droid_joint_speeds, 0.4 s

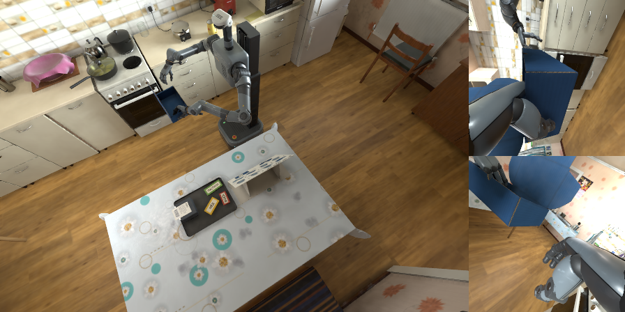R joints -8 56 6 132 57 -60 5, 513 -301 169, 21 10 -97, 88 41 23, 46, tips 16 16 124, 26 78 125, 6 78 124, -15 79 121. L joints 28 62 -40 123 52 -31 -39, 592 100 166, 73 -9 -68, -1 99 -15, 3, tips 17 -33 123, 24 -53 125, 6 -53 124, -13 -52 120. Torso joints 596. Base. Camera 620 1202 1403, -17 -41 -89, -87 50 -7

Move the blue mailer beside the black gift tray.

[-0.02, 0.00, 0.02, 0.02, 0.01, 0.00, 0.00, 0.52, 0.000, 0.000, 0.000, 0.000, 0.000, 0.000, 0.000, 0.000, 0.000, 0.000, 0.000, 0.000, -0.01, 0.00, 0.01, 0.02, -0.02, -0.01, 0.02, 1.00, 0.000, 0.000, 0.000, 0.000, 0.000, 0.000, 0.000, 0.000, 0.000, 0.000, 0.000, 0.000, 0.000, 0.105, 0.001, 0.032]
